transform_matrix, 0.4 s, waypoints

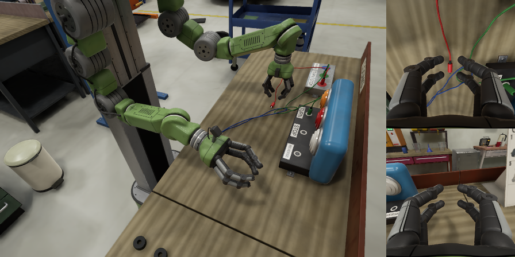R 567 -259 1006, 96 -14 -22, -14 -99 -1, 26, tips 19 -21 147, 18 21 146, -18 22 146, -18 -21 147. L 513 231 914, 0 0 -100, 100 -7 0, 26, tips 19 21 147, 18 -21 146, -18 -21 146, -18 21 146. Base. Camera 651 -608 1513, -42 59 -69, 87 48 -11
right matrix: 0.221 -0.143 0.965 0.567 -0.040 -0.990 -0.138 -0.259 0.975 -0.008 -0.224 1.006; gripper: 0.026; thumb: 0.019 -0.021 0.147; index: 0.018 0.021 0.146; middle: -0.018 0.022 0.146; ring: -0.018 -0.021 0.147
left matrix: 0.074 0.997 0.000 0.513 0.997 -0.074 0.000 0.231 0.000 0.000 -1.000 0.914; gripper: 0.026; thumb: 0.019 0.021 0.147; index: 0.018 -0.021 0.146; middle: -0.018 -0.021 0.146; ring: -0.018 0.021 0.146
base: 0.000 0.000 0.000

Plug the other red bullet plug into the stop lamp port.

right matrix: 0.221 -0.143 0.965 0.567 -0.039 -0.990 -0.138 -0.260 0.975 -0.008 -0.224 1.006; middle: -0.018 0.022 0.147; ring: -0.018 -0.021 0.146
left matrix: 0.082 0.997 -0.002 0.513 0.997 -0.082 0.000 0.231 0.000 -0.002 -1.000 0.872; thumb: 0.018 0.022 0.146; ring: -0.018 0.021 0.147
